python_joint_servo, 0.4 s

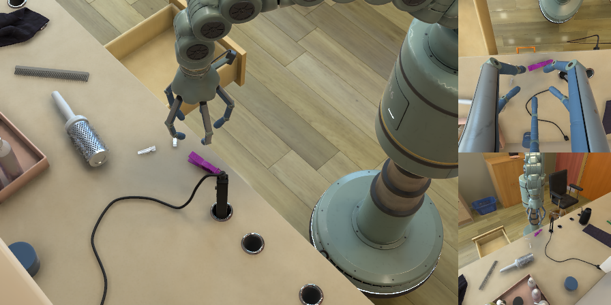R joints -27 21 14 9 -12 26 -65, 608 85 1070, 0 0 -100, 34 94 0, 69, tips 0 -41 192, 38 -12 192, 24 33 192, -24 33 192, -38 -12 192. Torso joints 291. Camera 639 847 2222, -7 -51 -86, -100 10 2
arm.servo_j([-0.475, 0.360, 0.236, 0.158, -0.215, 0.462, -1.135])
arm.gripper.move(0.069)
arm.move_thumb(0.000, -0.041, 0.192)
arm.move_index(0.038, -0.012, 0.192)
arm.move_middle(0.024, 0.033, 0.192)
arm.move_ring(-0.024, 0.033, 0.192)
arm.move_little(-0.038, -0.012, 0.192)
torso.move(0.291)

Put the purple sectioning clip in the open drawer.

arm.servo_j([-0.465, 0.359, 0.229, 0.160, -0.210, 0.462, -1.132])
arm.move_ring(-0.023, 0.033, 0.192)
arm.move_little(-0.039, -0.012, 0.192)
torso.move(0.257)
